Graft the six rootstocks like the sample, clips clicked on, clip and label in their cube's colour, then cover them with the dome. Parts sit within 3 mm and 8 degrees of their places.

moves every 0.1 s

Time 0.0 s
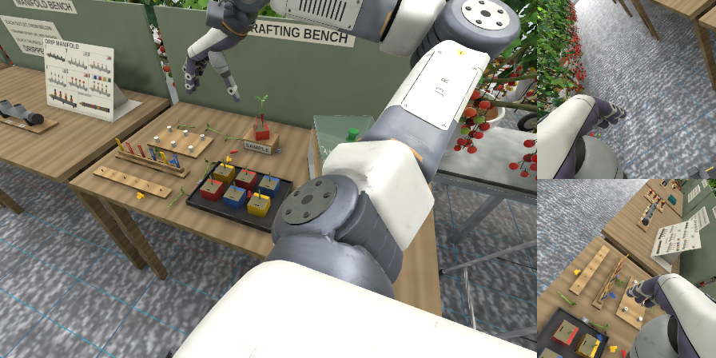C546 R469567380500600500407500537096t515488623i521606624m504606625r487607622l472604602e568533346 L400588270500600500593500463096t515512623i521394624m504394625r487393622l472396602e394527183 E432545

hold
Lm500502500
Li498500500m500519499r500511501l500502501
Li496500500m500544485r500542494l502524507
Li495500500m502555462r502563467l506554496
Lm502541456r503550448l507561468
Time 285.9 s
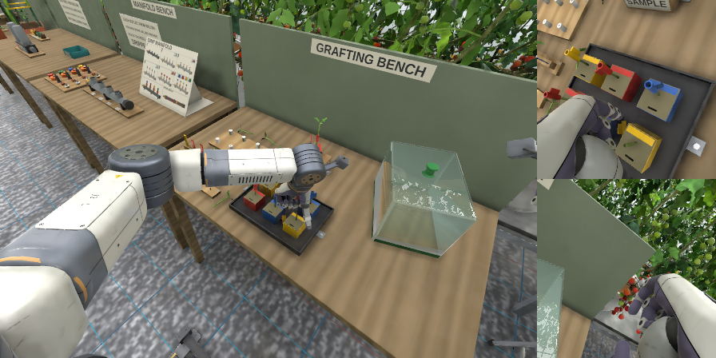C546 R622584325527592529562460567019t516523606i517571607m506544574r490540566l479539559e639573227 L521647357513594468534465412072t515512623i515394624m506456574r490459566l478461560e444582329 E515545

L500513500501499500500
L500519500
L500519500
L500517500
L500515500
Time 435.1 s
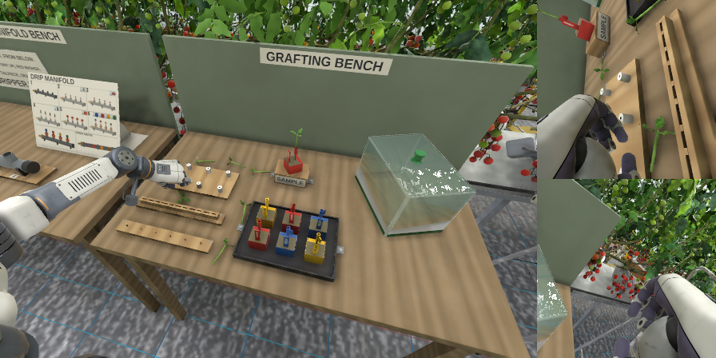C546 R622584325527592529563460567016t517525607i517569608m506543574r490540566l478539560e639568227 L423657395491591541402500478006t517468606i518438608m507457574r490460566l479461560e385589297 E515545

L499496500499499500500t497518507i497477509
L498493499497496501500t498522515i496470517
L497490498494493501500t499529516i499468513
L496487496490489502500t501527509
L495486495488486502500t501517501i502491499
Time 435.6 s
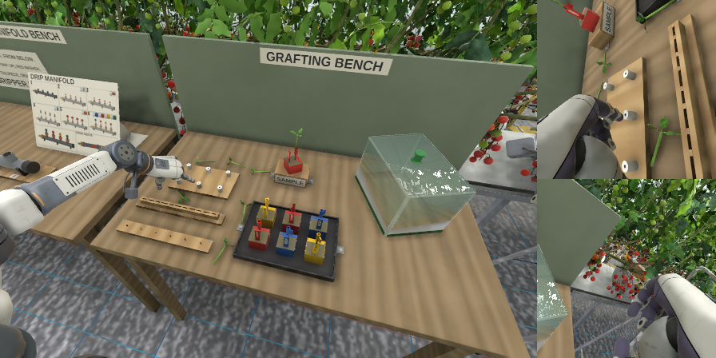C546 R622584325527592529563460567016t517525607i517569608m506543574r490540566l478539560e640568227 L421653394485594531405496468067t516508624i515395624m507457574r490460566l479461560e384586298 E515545

L493485494486485502500t500508498
L491485493485484502500t499503499
L490484492485483503500i500497499
L490485492485483503500
L491488493485483502500
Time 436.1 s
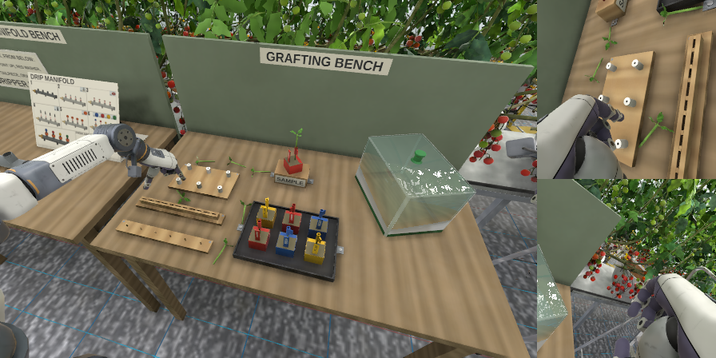C546 R622584325527592529563460567016t517525607i517569608m506543574r490540566l478539560e639568227 L417646389477597503418482446071t515513623i515397624m507457574r490460566l479461560e384580300 E515545

L491491494485484502500
L492496494486485502500e507494511
L493501495488487502500
L495506497491489502500
L497510498493492502500
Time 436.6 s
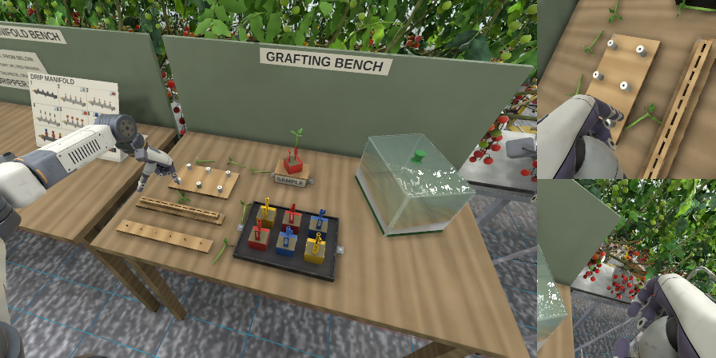C546 R622584325527592529563460567016t517525607i517569608m506543574r490540566l478539560e639568227 L413645386476595480431469435071t515513623i515396624m507457574r490460566l479461560e387579304 E515545

L499511499
L499511499
L500507500
hold
hold
hold
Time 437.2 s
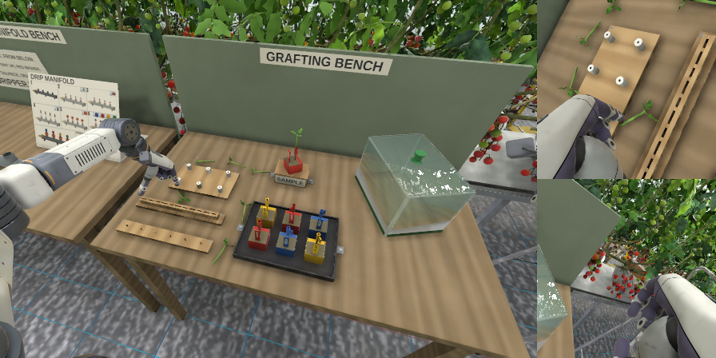C546 R622584325527592529563460567016t517525607i517569608m506543574r490540566l478539560e639568227 L413649386476594476434466433071t515513623i515396624m507457574r490460566l479461560e388580306 E515545

L500504501
L500508501
L500512502
L501513502
L501513502
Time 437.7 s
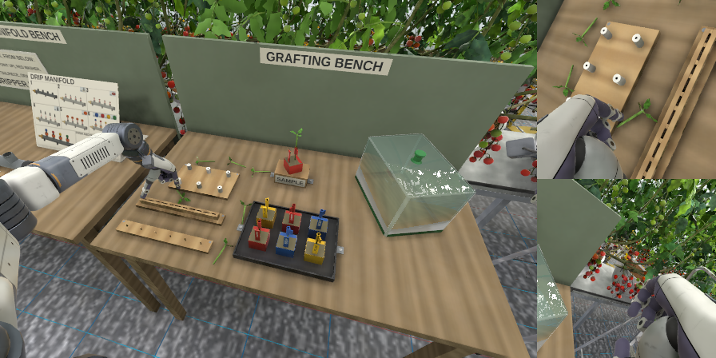C546 R622584325527592529563460567016t517525607i517569608m506543574r490540566l478539560e639568227 L413653386476594476434466433071t515513623i515396624m507457574r490460566l479461560e390582306 E515545

L500513501
L500513500
L500513500
L500511500
L500509500
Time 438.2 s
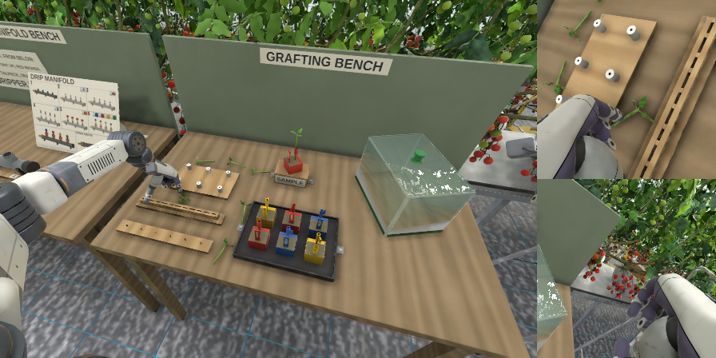C546 R622584325527592529563460567016t517525607i517569608m506543574r490540566l478539560e639568226 L413660386476594476434466433071t515513623i515396624m507457574r490460566l479461560e392585307 E515545

L500507500
L500506499
L501505498i500498499
L501504497
L503501496
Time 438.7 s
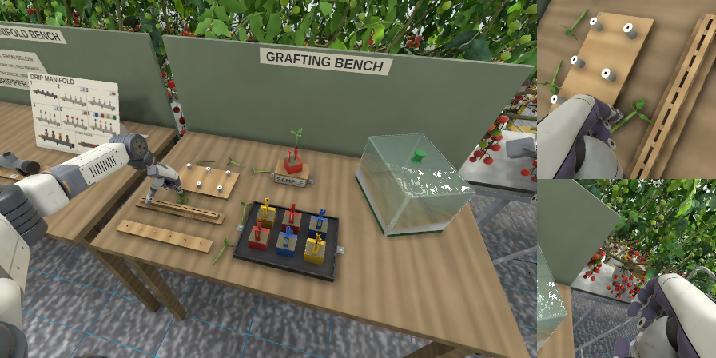C546 R622584325527592529563460567016t517525607i517569608m506543574r490540566l478539560e640568226 L414661386476594476434466433071t515513623i515397625m507457574r490460566l479461560e392586307 E515545

L504500495i500497499
L505499494
L504500495
L503500497
L502500498
